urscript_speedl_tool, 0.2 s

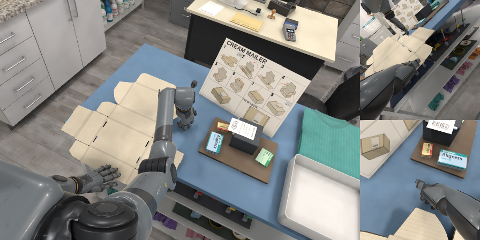R 95 859 727, -42 70 58, 65 68 -34, 0, tips 67 95 80, 27 81 105, 6 85 111, -16 79 106. L -202 938 372, 1 100 0, -62 1 -78, 29, tips 58 -103 74, 33 -143 96, 6 -153 101, -22 -144 97. Base. Camera 1767, 9 78 62, 99 -12 0

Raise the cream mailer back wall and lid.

speedl(in_tool([-0.029, -0.092, 0.072, 0.00, 0.00, 0.00]), a=5) # right
rq_move(255) # right
set_thumb([0.000, 0.000, 0.000]) # right
set_index([0.000, 0.000, 0.000]) # right
set_middle([0.000, 0.000, 0.000]) # right
set_ring([0.000, 0.000, 0.000]) # right
speedl(in_tool([0.002, 0.000, -0.003, 0.00, 0.00, 0.00]), a=5) # left
rq_move(182) # left
set_thumb([0.000, 0.000, 0.000]) # left
set_index([0.000, 0.000, 0.000]) # left
set_middle([0.000, 0.000, 0.000]) # left
set_ring([0.000, 0.000, 0.000]) # left
set_base([0.000, 0.000, 0.00])
